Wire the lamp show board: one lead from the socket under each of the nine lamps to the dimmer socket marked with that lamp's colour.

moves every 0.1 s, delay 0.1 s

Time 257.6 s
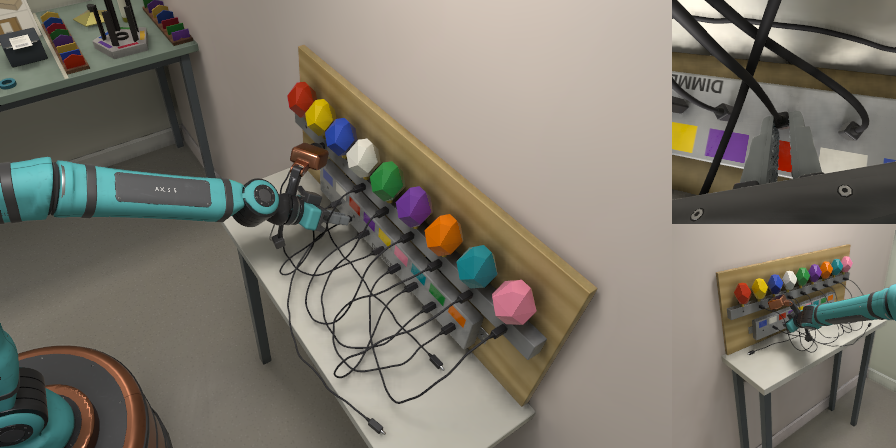C546 R501714463581551531448535578011

R510499506
R512500507501499499500
R511500506
R509500505
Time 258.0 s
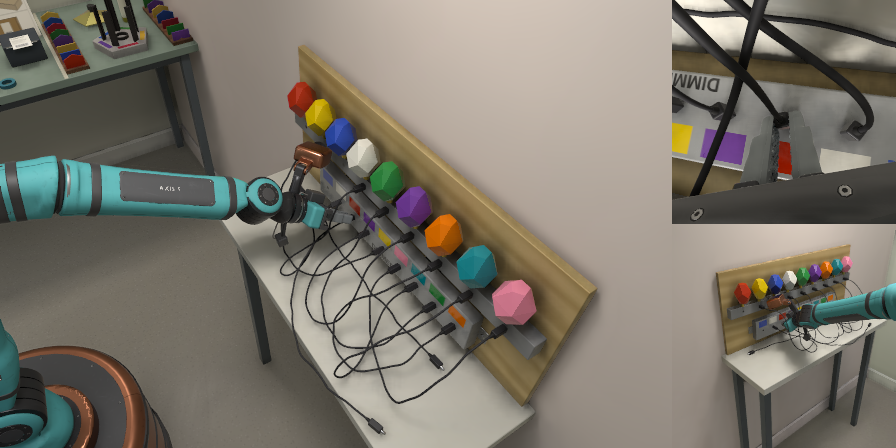C546 R503714465581551531448535578011

R508500504501499499500
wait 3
R504499502
R501498500501500500500
R500498500
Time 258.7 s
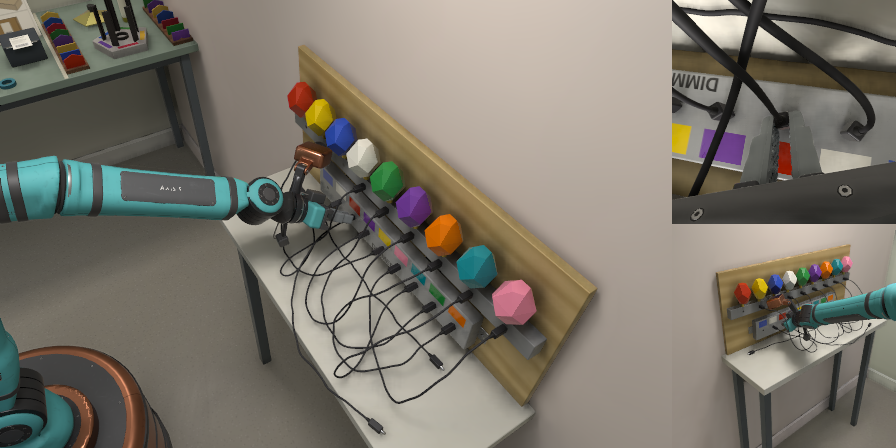C546 R503714465581551531448535578011

R500498500500500500511
hold
hold
hold
